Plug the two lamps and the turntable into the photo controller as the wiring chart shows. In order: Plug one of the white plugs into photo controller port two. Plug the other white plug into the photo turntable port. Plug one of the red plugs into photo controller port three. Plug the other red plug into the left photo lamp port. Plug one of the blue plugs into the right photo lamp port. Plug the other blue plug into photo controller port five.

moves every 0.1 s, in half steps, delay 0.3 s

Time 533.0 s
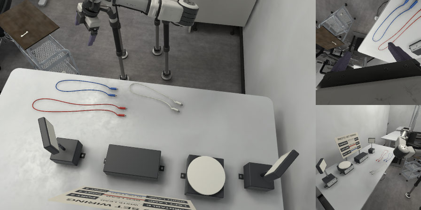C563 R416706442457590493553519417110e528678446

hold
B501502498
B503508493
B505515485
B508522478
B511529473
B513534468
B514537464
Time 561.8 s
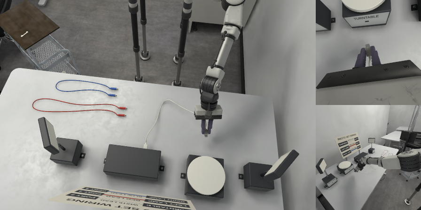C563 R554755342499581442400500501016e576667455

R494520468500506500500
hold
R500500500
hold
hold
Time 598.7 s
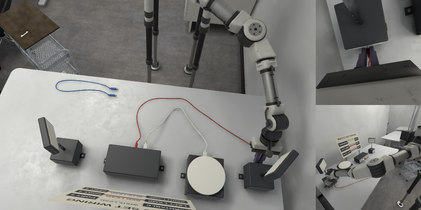C563 R609764312493589456401500514010e593679420

R497496499
R499496503
R497496505
hold
hold
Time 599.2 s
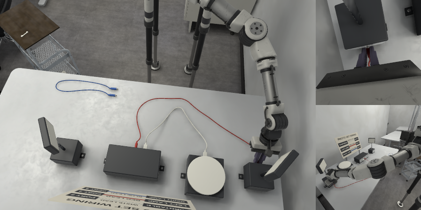C563 R609764312494588454401500514010e594679421

R497494499
R497494497501500502516
hold
R497496497
hold
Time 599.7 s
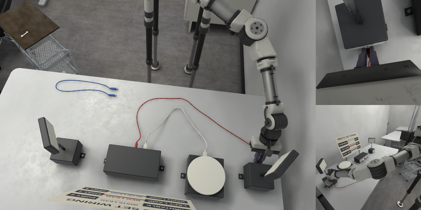C563 R609764312494588453401500514010e594679422

R499496496
hold
R501498502
R501486510
R502474520
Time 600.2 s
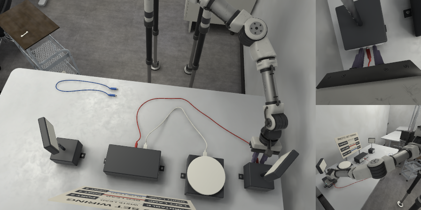C563 R608763311493588453401500514026e594679421

R504468526
R504470526e524466524
R503482516e514476517
hold
hold
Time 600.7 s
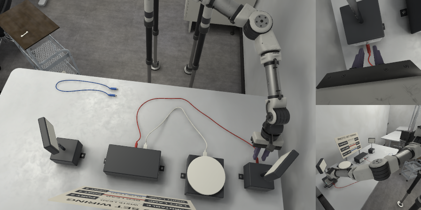C563 R609759315493588453401500514026e598675426

hold
R496510489
R496522480500498500500
R497526482
R501522489
R500518494
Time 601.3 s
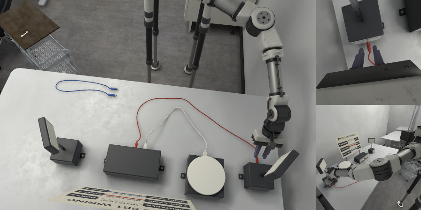C563 R609757316493588453401500514026e599673427

R499518498
hold
R500504500
R500500500
R500500500500500500474
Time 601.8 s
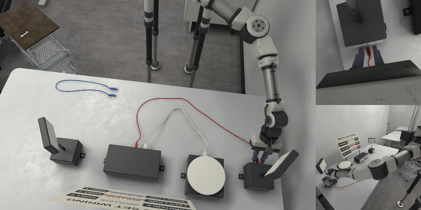C563 R609763313494588453401500513026e596678424

hold
R500500500
hold
hold
hold
hold
